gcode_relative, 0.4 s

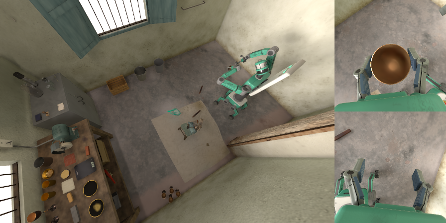R 474 -290 741, 31 -10 -95, -19 -98 5, 96. L 477 -2 804, 59 -41 -69, -57 -82 1, 71. Base. Camera -16 1783 2349, 29 -23 -93, -60 -80 1

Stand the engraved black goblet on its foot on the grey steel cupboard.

T1 G91 G1 X0.3 Y0.9 Z37.1
T2 G91 G1 X0.4 Y-0.4 Z37.4 A0.0 B0.0 C0.0 S61.6
